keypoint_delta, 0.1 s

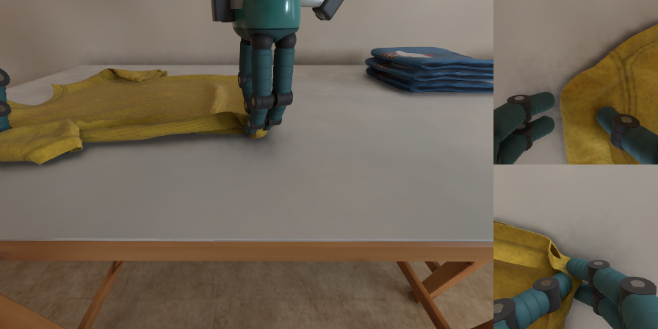R 15 107 234, 1 100 -1, 33 -1 -94, 0, tips 0 -10 144, 12 0 146, -12 4 146. L -291 98 183, -1 100 0, 11 0 99, 36, tips 0 27 145, 12 -26 147, -12 -26 147. Base. Head 0 37. Camera 931, 0 60 80, 100 0 0

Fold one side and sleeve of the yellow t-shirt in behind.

R500500500t500528482i500477486m500477487 L500507500500499495501499504t500500500i500500500m500500500 E500500
